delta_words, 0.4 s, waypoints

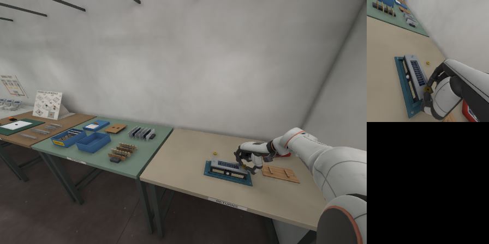R 326 513 479, -3 100 2, -42 -3 91, 7, tips 24 45 154, 26 85 156, 9 62 90, -14 59 80, -31 59 73. Base. Camera 576, 0 45 89, 100 0 0

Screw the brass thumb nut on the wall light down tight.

R near 2 tipaway 1 cw 25 tipright 1 close 7t502505498i501495498m500501499r500502499l500500499
